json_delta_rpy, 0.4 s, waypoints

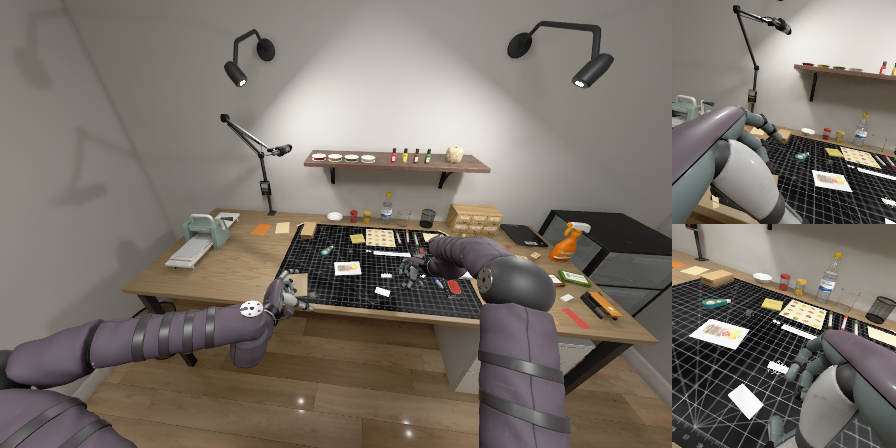R 731 -180 101, -1 42 -91, 100 8 3, 26, tips 15 12 122, 15 71 122, 6 35 79, -8 32 70, -22 32 63. L 541 172 219, 65 -50 -58, -75 -54 -38, 82, tips 15 25 137, 15 -109 141, 7 -35 80, -9 -32 70, -22 -32 63. Camera 62 11 792, 83 9 -54, 11 -99 0

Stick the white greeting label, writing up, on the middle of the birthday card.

{"right": {"position": {"x": 76.7, "y": 26.0, "z": -41.9}, "rotation": {"roll": -19.1, "pitch": -0.2, "yaw": 4.3}, "thumb": {"thumb_x": -0.1, "thumb_y": 0.6, "thumb_z": -0.1}, "index": {"index_x": 0.0, "index_y": 0.6, "index_z": 0.8}, "middle": {"middle_x": 0.0, "middle_y": 0.0, "middle_z": 0.8}, "ring": {"ring_x": 0.0, "ring_y": 0.0, "ring_z": 1.0}, "little": {"little_x": 0.0, "little_y": 0.0, "little_z": -0.1}}, "left": {"position": {"x": 0.3, "y": 0.1, "z": -0.1}, "rotation": {"roll": 0.0, "pitch": -0.1, "yaw": 0.0}, "thumb": {"thumb_x": -0.1, "thumb_y": -0.4, "thumb_z": 0.1}, "index": {"index_x": 0.5, "index_y": 0.1, "index_z": 0.1}, "middle": {"middle_x": 0.0, "middle_y": 0.0, "middle_z": -0.1}, "ring": {"ring_x": 0.0, "ring_y": 0.0, "ring_z": -0.1}, "little": {"little_x": 0.0, "little_y": 0.0, "little_z": -0.1}}}
